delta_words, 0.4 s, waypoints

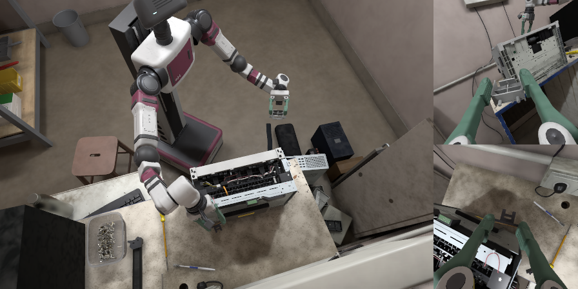R -40 931 145, 41 86 -31, -88 29 -37, 40. L 248 1062 667, -20 -21 -96, -97 15 17, 48. Camera 1216, -3 90 43, 100 3 0

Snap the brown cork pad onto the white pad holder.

R right 85 up 33 away 67 tipnear 9 ccw 22 tipleft 2 close 10 L right 0 close 10
